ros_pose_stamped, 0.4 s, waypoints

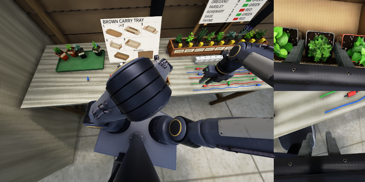R 359 -337 162, 0 0 -100, 0 -100 0, 26. L 393 -45 74, 33 9 -94, 24 -97 0, 61. Base. Camera 29 9 642, 38 7 -92, 18 -98 0
right_pose: {position: {x: 0.3591, y: -0.3370, z: 0.1621}, orientation: {x: -1.000, y: 0.001, z: 0.002, w: 0.000}}
right_gripper: {position: 0.0264}
left_pose: {position: {x: 0.3926, y: -0.0446, z: 0.0736}, orientation: {x: -0.977, y: -0.121, z: -0.172, w: 0.024}}
left_gripper: {position: 0.0612}
base: {forward: 0.0000, left: 0.0000, turn_left: 0.000}

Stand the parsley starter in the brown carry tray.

right_pose: {position: {x: 0.3589, y: -0.3370, z: 0.1623}, orientation: {x: -1.000, y: 0.001, z: 0.002, w: 0.000}}
left_pose: {position: {x: 0.3926, y: -0.0444, z: 0.0880}, orientation: {x: -0.977, y: -0.121, z: -0.172, w: 0.024}}
left_gripper: {position: 0.0696}
base: {forward: 0.0000, left: -0.0002, turn_left: 0.000}
